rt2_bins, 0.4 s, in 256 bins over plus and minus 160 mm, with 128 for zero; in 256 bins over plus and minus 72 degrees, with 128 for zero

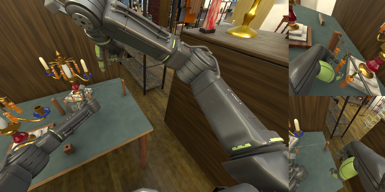R 523 17 372, 13 22 -97, 87 -50 0, 19, tips 15 23 124, 15 71 126, 6 43 74, -10 40 66, -22 39 59. L 696 277 69, 84 19 -50, 22 -98 0, 13, tips 15 -27 125, 15 -66 125, 6 -44 74, -10 -40 66, -22 -39 59. Base. Head -15 42. Camera 105 -21 571, 72 -19 -67, -26 -97 0

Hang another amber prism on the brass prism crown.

0 128 128 128 128 128 128 205 128 128 128 128 128 128 128 128 128 128 128 128 128 128 128 128 128 128 128 128 128 245 128 123 128 128 132 128 128 128 128 128 128 128 128 128 128 128 128 128 128 128
